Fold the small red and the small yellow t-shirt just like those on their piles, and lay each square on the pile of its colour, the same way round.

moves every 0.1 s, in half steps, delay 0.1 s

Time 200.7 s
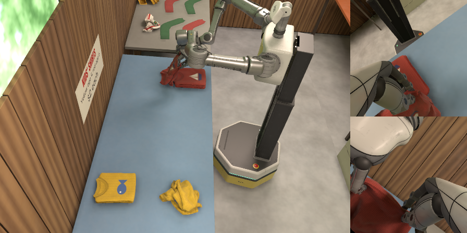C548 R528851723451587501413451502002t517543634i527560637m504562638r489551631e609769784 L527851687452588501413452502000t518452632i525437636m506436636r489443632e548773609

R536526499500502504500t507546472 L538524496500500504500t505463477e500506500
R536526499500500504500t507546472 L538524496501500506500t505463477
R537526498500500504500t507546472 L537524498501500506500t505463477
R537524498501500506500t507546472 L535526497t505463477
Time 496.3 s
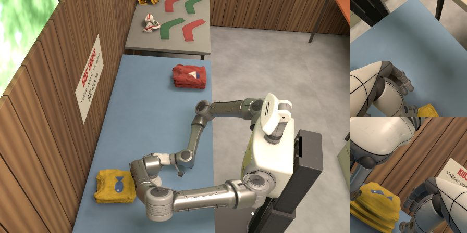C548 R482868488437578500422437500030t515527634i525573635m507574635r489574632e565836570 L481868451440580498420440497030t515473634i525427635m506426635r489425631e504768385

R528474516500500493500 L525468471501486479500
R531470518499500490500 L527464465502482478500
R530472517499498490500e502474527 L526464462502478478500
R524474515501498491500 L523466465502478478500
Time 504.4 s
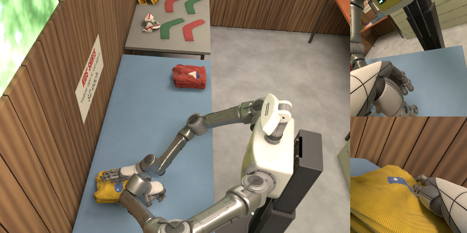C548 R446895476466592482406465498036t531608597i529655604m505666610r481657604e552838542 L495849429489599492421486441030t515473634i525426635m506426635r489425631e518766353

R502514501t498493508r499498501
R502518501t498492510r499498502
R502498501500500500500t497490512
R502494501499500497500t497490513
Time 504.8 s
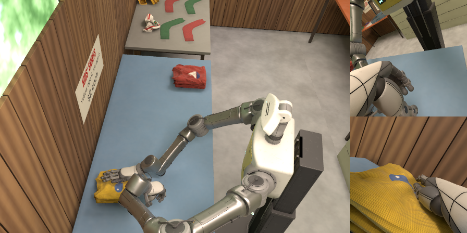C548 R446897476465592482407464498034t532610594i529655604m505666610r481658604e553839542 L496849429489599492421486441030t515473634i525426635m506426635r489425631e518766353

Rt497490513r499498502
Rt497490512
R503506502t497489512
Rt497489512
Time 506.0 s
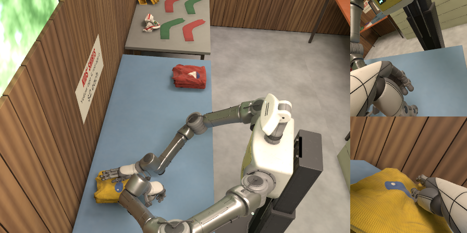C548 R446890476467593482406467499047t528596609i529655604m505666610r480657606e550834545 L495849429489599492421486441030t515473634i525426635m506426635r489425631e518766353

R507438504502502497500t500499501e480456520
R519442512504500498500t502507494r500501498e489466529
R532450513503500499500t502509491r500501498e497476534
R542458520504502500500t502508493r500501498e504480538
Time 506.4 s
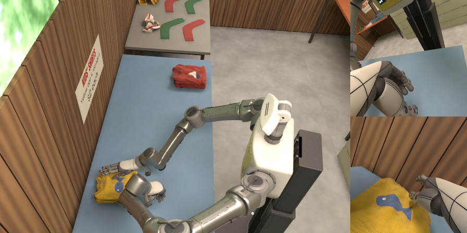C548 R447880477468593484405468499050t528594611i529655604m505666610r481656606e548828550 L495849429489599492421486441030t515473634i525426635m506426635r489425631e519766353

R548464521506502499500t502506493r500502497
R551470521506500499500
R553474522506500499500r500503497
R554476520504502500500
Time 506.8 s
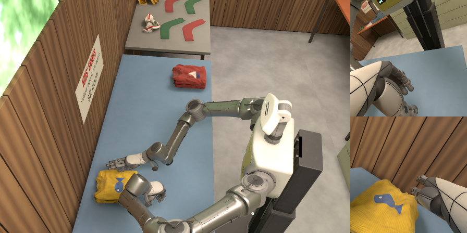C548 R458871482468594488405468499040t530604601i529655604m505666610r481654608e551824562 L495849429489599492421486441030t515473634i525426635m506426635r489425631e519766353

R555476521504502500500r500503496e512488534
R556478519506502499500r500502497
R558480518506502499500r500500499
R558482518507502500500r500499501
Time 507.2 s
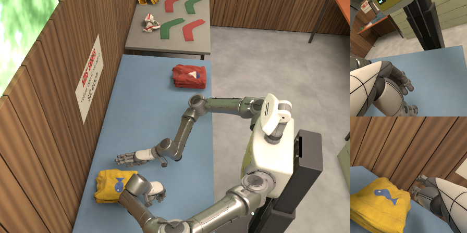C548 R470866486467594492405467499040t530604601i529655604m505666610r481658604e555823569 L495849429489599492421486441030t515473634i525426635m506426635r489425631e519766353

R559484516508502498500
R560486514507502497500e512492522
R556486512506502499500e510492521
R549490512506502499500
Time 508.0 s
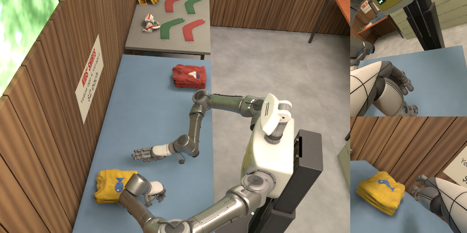C548 R490862492468595499405468499040t530604601i529655604m505666610r481656605e560823577 L495849429489599492421486441030t515473634i525426635m506426635r489425631e519766353

hold
hold
hold
R493498500500496500500
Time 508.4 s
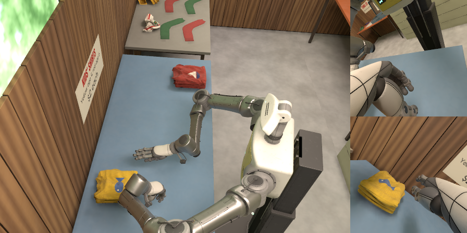C548 R491862491468595500405468498040t530604601i529655604m505666610r481656605e560823576 L495849429489599492421486441030t515473634i525426635m506426635r489425631e519766353

R483500496499492502500
R471502493497486501500
R462506492496480500500e495480508
R453510492493474500500e495478508
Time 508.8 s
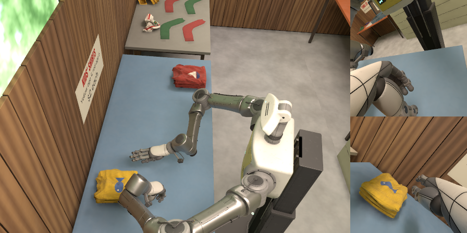C548 R485863490469595495406468489040t530604601i529655604m505666610r481656605e559820577 L495849429489599492421486441030t515473634i525426635m506426635r489425631e519766353

R446512487493470500500
R445514486493468500500
R446518484493468500500
R446522484492470497500
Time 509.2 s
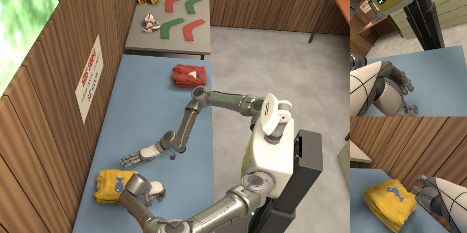C548 R472867486472595484411468469040t530604601i529655604m505666610r481656605e556816576 L495849429489599492421486441030t515473634i525426635m506426635r489425631e519766353

R447524483492470497500
R450526482493468500500
R452530482493470500500
R455534481493472500500
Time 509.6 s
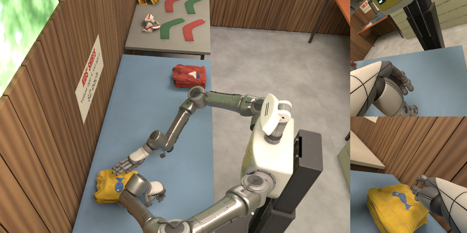C548 R461873481479594474420468450040t530604601i529655604m505666610r481656605e550812570 L495849429489599492421486441030t515473634i525426635m506426635r489425631e519766353

R460538481493472500500
R465536485496476500500
R473528487497482501500
R482520491497488501500
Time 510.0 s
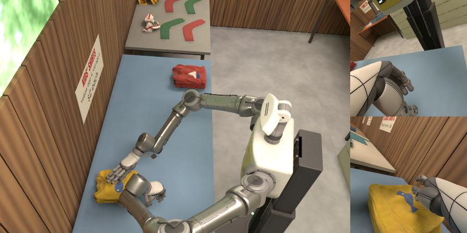C548 R454881477485593468429467438040t530604601i529655604m505666610r481656605e543808560 L495849429489599492421486441030t515473634i525426635m506426635r489425631e519766353

R489514495497492501500
R497508498
R501500498500498500500
hold
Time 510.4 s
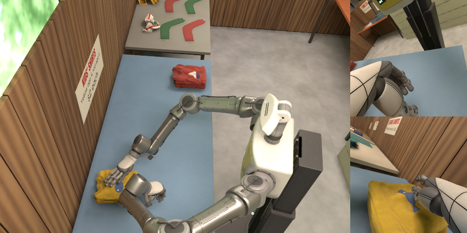C548 R451884476487593466433466435040t530604601i529655604m505666610r481656605e540807553 L495849429489599492421486441030t515473634i525426635m506426635r489425631e519766353

R503498502
hold
R503502502
R504506500
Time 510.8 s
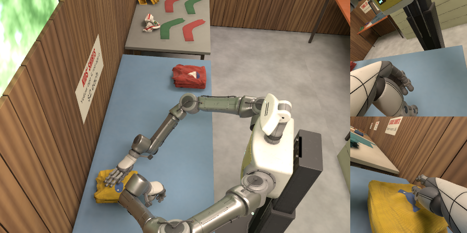C548 R451884476487593466433466434040t530604601i529655604m505666610r481656605e539807553 L495849429489599492421486441030t515473634i525426635m506426635r489425631e519766353

R504510500
R503510502
R504510500
R504510500
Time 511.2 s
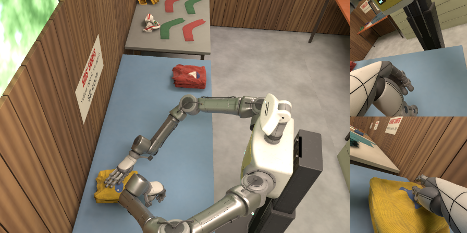C548 R451887476487593466433466434040t530604601i529655604m505666610r481656605e540808552 L495849429489599492421486441030t515473634i525426635m506426635r489425631e519766353

R504508500
R503508502
R503508502
R503508502
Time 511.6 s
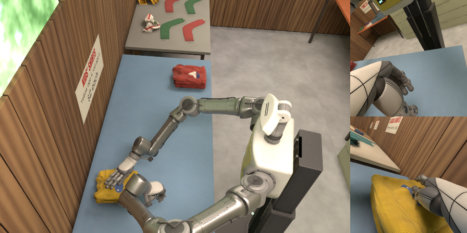C548 R451889476487593466433466434040t530604601i529655604m505666610r481656605e540811551 L495849429489599492421486441030t515473634i525426635m506426635r489425631e519766353

R504508500
R504510500
R503510499
R504510500
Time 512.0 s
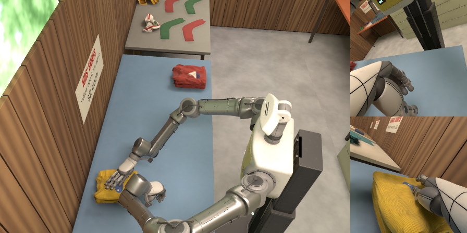C548 R451892476487593466433466434040t530604601i529655604m505666610r481656605e540812549 L495849429489599492421486441030t515473634i525426635m506426635r489425631e519766353

R504510500
R503508502
R503508502t500500501
R503510502
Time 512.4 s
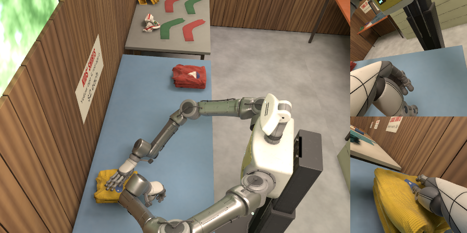C548 R451894476487593466433466434038t531606599i529655604m505666610r481656605e541814548 L495849429489599492421486441030t515473634i525426635m506426635r489425631e519766353

R504512500
R504512500t499497504
R504512500
R504516500t499497504
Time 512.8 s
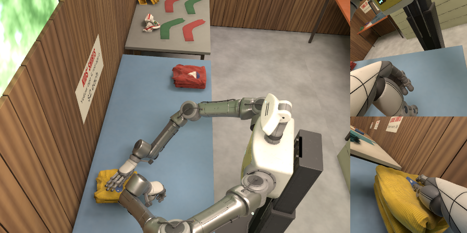C548 R451896476486593465433465434035t532609596i529655604m505667610r481657605e541816547 L495849429489599492421486441030t515473634i525426635m506426635r489425631e519766353

R504518500t499496505
R502498501500500500500t498494507m499499500r499499501
R503494499501500498500t498492510r499498502
Rt498493509m499499500r499498502
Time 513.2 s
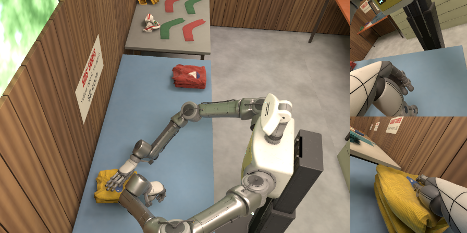C548 R451896476485592464434463435035t532609596i529655604m505666610r481657604e542817547 L495849429489599492421486441030t515473634i525426635m506426635r489425631e518766353

Rt497490512
Rt497490512m500500501
Rt497489512
Rt497489512
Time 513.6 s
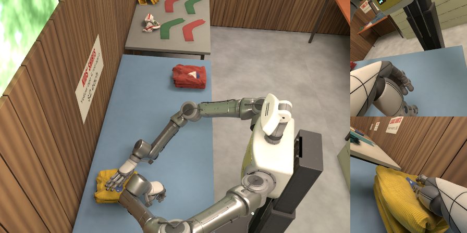C548 R451895476485592464434464435037t531607598i529655604m504666610r481656605e541817548 L495849429489599492421486441030t515473634i525426635m506426635r489425631e519766353

Rt497489512
R506502502504500498500t497489512
R506492502t497489512 L502498501500498500500
R504478500t497489512 L502496501
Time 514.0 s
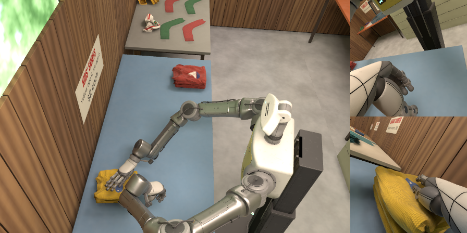C548 R451894476486592465433465434039t530604601i529655604m504666610r481656606e541815548 L495849429489599492421486440030t515473634i525426635m506426635r489425631e519766353

R504464500 L503494502500496500500
R506450502503500499500r500501500 L503494502501492498500t500501500i500499500m500499500r500499500
R507436500t499498502 L503492502501490498500
R510430504503502499500t501506494 L504490500501486498500t499503500i500496500m500497500r500497500
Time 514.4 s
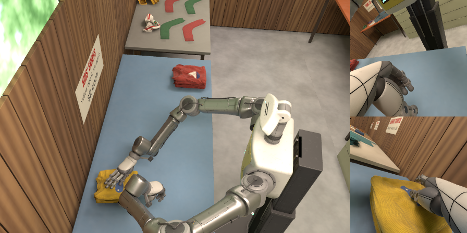C548 R451884476486593466433466434049t528595611i529655604m504666610r480657605e540807553 L495848429490599492424487436031t515473634i525426635m506425635r489425631e519766352

R517432506504506500500t502509491 L507490497503480499500r500497500
R529438511506510502500t502508492 L510490495504476498500t499504500i500496500m500496500r500496500
R539446518509512501500 L515488491502474497500t499505500i500495500m500495500r500495500
R544452524512516500500 L516488489502472497500i500497500m500497500r500497500
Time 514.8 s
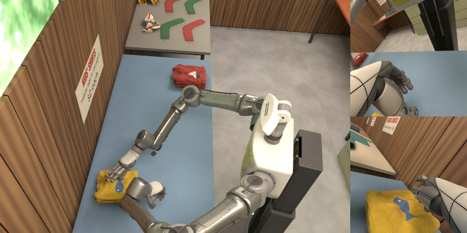C548 R455872478483594471430468437040t530603603i529655604m504666610r481657606e542801561 L497847428493599492434490425038t514476634i525422635m506422635r489421631e522765348

R549456527513518499500t500501499 L518488487503472499500t499506500i500495500m500495500r500495500
R552460526511518498500 L520490487503472499500t500503500i500498500m500498500r500498500
R552462526509518496500 L520490487504472498500t499505500i500495500m500495500r500495500
R553466529509518496500 L519488486504472498500t500502500i500498500m500498500r500498500
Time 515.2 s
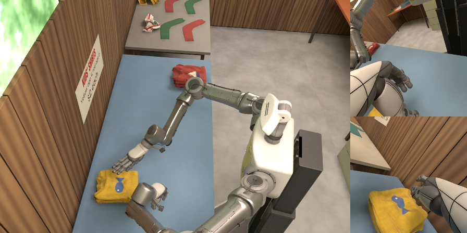C548 R467862484481597483420475446039t530605601i529655604m504666610r481657606e548795575 L501844425496600493454492411049t513482634i525417635m506417635r489416631e530763340

R552468531510516495500 L519488486503472499500t499505500i500495500m500495500r500495500
R552468531509516494500e514458526 L520488484503470499500t500502500i500498500m500498500r500498500
R552466531506516494500e512452522 L520486484503468499500t499505500i500495500m500495500r500495500
R552466531506514494500e517458525 L520486484503468499500t500502500i500498500m500498500r500498500
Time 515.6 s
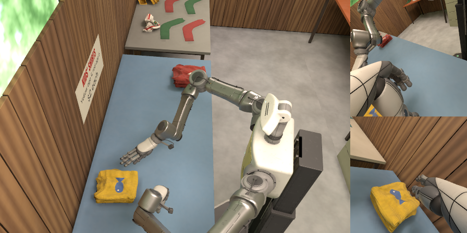C548 R478855491482598491413480456039t530605601i529655604m504666610r481657606e553787582 L505842421498600495476495403057t513486634i525412635m506412635r489412631e539760333

R552466531505514492500e518462523 L520486484503468499500t499505500i500495500m500495500r500495500e539486475
R552468531504514490500e517460522 L520486484503466499500t500501500i500498500m500498500r500498500
R549468531504512493500 L520486484503466499500t499504500i500495500m500495500r500495500
R549472531504512493500 L518486483504466500500t500502500i500499500m500498500r500498500
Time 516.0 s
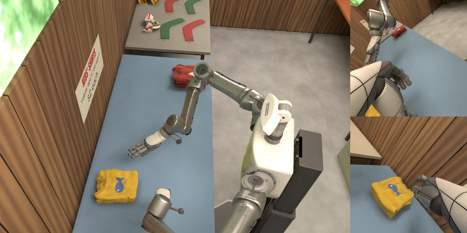C548 R488848497485599495408485464039t530605601i529655604m504666610r481657606e556781586 L508839418500600497499497400064t512489634i525409635m506409635r488408631e547757329

R549474531503512492500 L518486483504466500500t499505500i500496500m500495500r500495500
R549474531502512494500 L518486483502468501500t500502500i500499500m500499500r500499500
R549476531502512494500 L518486483502468501500t499504500i500495500m500496500r500496500
R546480529502510494500 L517486485502468501500t500502500i500498500m500499500r500499500
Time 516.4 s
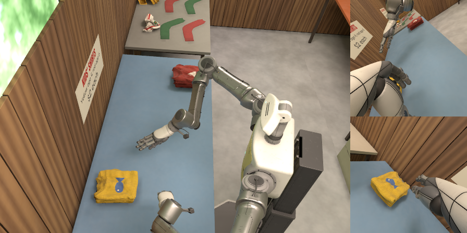C548 R498842504489599498405489473039t530605601i529655604m504666610r481657606e562775592 L511837414500600499524499403072t511493634i525405635m507405635r488404631e557755323

R539484525502510494500e519472512 L514486485500472500500t499505500i500495500m500495500r500495500
R530488519502508494500 L512490489500478500500t500502500i500499500m500498500r500498500
R522490514 L510494492500484500500t499504500i500495500m500495500r500495500
R515494510501502498500 L505494496500492500500t499506500i500493500m500493500r500494500
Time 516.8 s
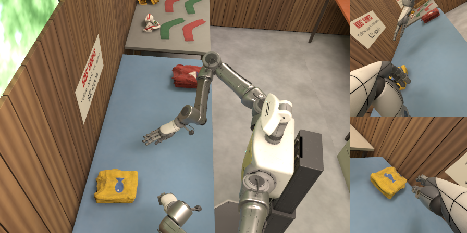C548 R506839509492600500402493479039t530605601i529655604m504666610r481657606e568769596 L514835410500600500544500410080t511497634i525401635m507401635r488400631e567754320

L504496500500498500500t498510500i500490500m500490500r500491500
Lt498511499m500489500r500490500
R502498501 Li500495500r500492500
Li500496499
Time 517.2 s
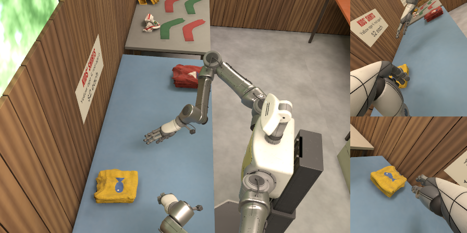C548 R507839510493600500402493480039t530605601i529655604m504666610r481657606e568769596 L514834410500600500545500411102t509508633i525391635m507389635r488390632e568754320

hold
hold
Li500499500
hold
hold
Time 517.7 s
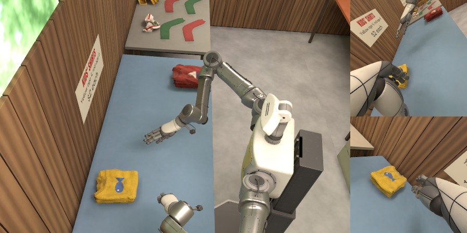C548 R507839510493600500402493480039t530605601i529655604m504666610r481657606e568769596 L514834410500600500545500411104t509510633i525387634m507387635r488387632e568754320

hold
hold
hold
hold
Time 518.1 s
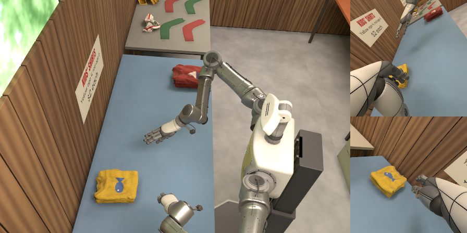C548 R507839510493600500402493480039t530605601i529655604m504666610r481657606e568769596 L514834410500600500545500411104t509510633i525387635m507387635r488387632e568754320

hold
hold
hold
hold
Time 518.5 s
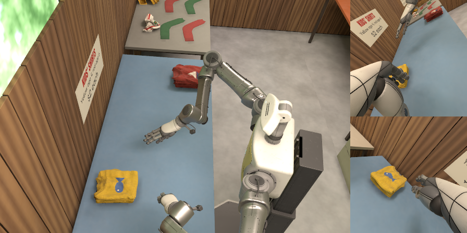C548 R507839510493600500402493480039t530605601i529655604m504666610r481657606e568769596 L514834410500600500545500411104t509510633i525387635m507387635r488387632e568754320

done
